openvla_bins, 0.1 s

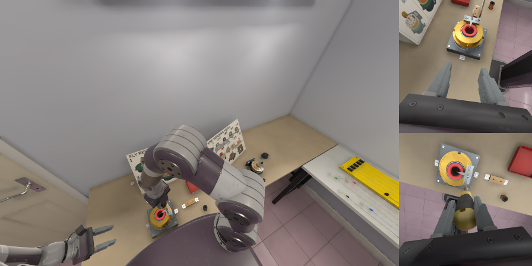R -176 324 627, 0 72 69, 60 -55 58, 32. L -392 451 588, 55 23 80, 56 61 -56, 50. Base. Camera 938, 0 -73 -69

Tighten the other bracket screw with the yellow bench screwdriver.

128 129 129 128 128 128 1 128 128 128 128 128 128 136 128 128 128
